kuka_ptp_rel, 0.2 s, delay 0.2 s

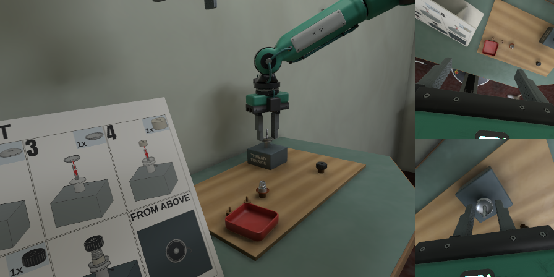R joints -53 129 33 97 -69 62 -115, 593 -408 896, 1 0 -100, -58 -82 0, 37. L joints 128 6 -99 73 127 -97 66, 558 -57 1216, 0 0 -100, 0 -100 0, 110. Torso joints 568. Base. Camera 256 303 1126, 59 -75 -28, -80 -60 -7

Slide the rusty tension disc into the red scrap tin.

R: PTP_REL {A1 1.63, A2 -0.17, A3 0.29, A4 0.32, A5 0.70, A6 1.60, A7 -1.09}
R: GRIP(30.0)
L: PTP_REL {A1 0.03, A2 0.05, A3 0.01, A4 0.09, A5 0.01, A6 0.02, A7 0.04}
